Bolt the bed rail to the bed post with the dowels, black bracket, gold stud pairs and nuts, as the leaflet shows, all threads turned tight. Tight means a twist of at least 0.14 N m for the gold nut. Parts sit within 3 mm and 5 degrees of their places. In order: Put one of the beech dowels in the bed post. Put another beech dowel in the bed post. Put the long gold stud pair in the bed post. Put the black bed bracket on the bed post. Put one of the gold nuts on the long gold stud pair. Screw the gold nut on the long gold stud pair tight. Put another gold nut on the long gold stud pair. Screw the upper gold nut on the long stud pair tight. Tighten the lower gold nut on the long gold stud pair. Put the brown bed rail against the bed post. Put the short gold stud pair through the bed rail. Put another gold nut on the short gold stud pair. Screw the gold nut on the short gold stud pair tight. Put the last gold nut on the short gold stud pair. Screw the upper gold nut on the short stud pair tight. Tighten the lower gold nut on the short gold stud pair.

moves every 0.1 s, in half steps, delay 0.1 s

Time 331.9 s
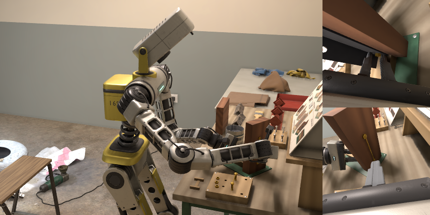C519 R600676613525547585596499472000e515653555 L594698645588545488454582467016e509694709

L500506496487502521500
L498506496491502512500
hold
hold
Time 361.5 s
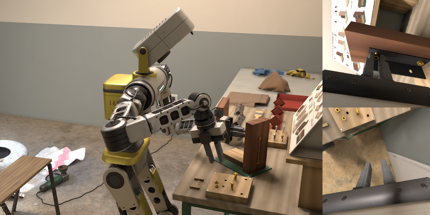C519 R545655553530595493585470456024e464622532 L593669645587495451510599507012e507693729

L504498500532500457500
L504498500509498488510
L502498500483498523506
L498500496462498554500
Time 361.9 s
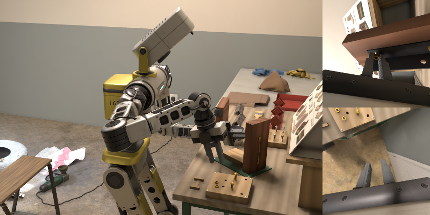C519 R545655553530595493585470456024e464621532 L593669645583480447540587529022e503694728

L496500496447498576500
L496500496440500589500
L500502498441502585500
L504504502451500572500
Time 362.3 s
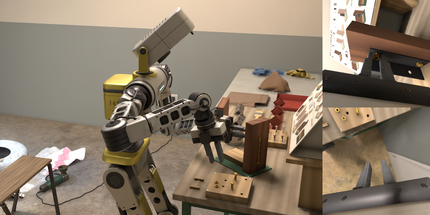C519 R545655553530595493585470456024e464621532 L593669644587505451491599494018e508693727

L504502504472500543500
L500500500493500512491
L500500500517500475500
L502500500538500446500
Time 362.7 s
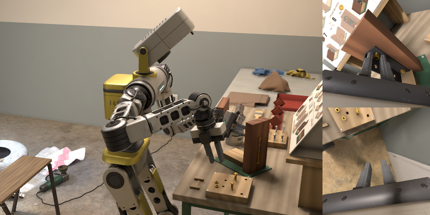C519 R545655553530595493585470456024e464621532 L594669645583521448460587472018e512693724

L502498502553502424500
L502498502560502413500
L502498502559500417496e474502511
L502496502549500430500
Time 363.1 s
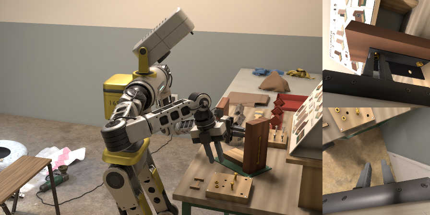C519 R545655553530595493585470456024e464622532 L594669645587495451508599506012e507693729

L500498500532500459500
L500498500511500486510
L500498500485500519506e518496509
L498502498464498552500
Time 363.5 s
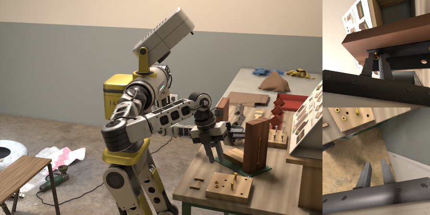C519 R545655553530595493585470456024e464622532 L594669645583479447540587529022e503694728

L496502496449498576500
L496502496440500589500
L500502498441502585500
L504504502449500572500
